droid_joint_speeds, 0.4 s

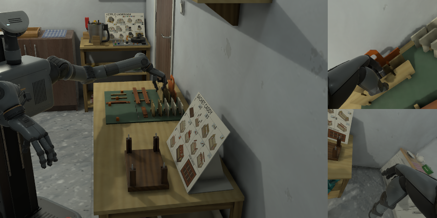R joints 25 65 5 124 62 -98 35, 534 -336 274, 0 0 -100, 100 0 0, 96, tips 17 -13 122, 29 106 123, 6 107 125, -18 107 121. L joints -18 61 46 68 61 -61 -8, 293 854 78, 6 4 -100, -77 -64 -7, 17, tips 17 -30 124, 25 -63 125, 6 -63 125, -13 -40 67. Torso joints 540. Base. Camera 1363 -1011 879, -45 80 -40, 87 49 2

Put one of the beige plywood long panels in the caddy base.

[0.00, 0.00, 0.00, 0.00, 0.00, 0.00, 0.00, 0.00, 0.000, 0.000, 0.000, 0.000, 0.000, 0.000, 0.000, 0.000, 0.000, 0.000, 0.000, 0.000, 0.00, -0.01, -0.01, -0.01, 0.00, 0.01, -0.01, 0.85, 0.000, -0.009, 0.000, -0.001, 0.007, 0.000, 0.000, 0.008, 0.000, 0.000, 0.000, 0.000, 0.000, 0.000, 0.000, 0.000]
